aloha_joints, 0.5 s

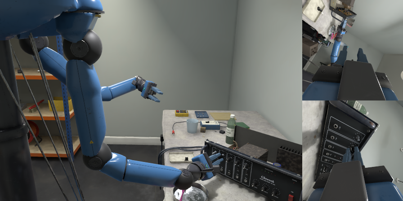R joints 38 -3 79 107 -39 121, 555 -412 863, 100 -1 0, 0 61 80, 13. L joints 0 36 62 82 -101 24, 606 3 1038, -17 -97 -17, 27 -21 94, 34. Torso joints 673. Base. Camera -277 -909 1393, 65 71 -28, 74 -67 0
[0.006, 0.630, 1.089, 1.426, -1.768, 0.421, 0.36, 0.657, -0.052, 1.387, 1.869, -0.685, 2.113, 0.14, 0.673, 0.000, 0.000, 0.000]

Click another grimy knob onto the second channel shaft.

[0.005, 0.642, 1.061, 1.423, -1.765, 0.409, 0.36, 0.613, 0.007, 1.319, 1.900, -0.646, 2.084, 0.00, 0.673, -0.001, 0.000, -0.002]
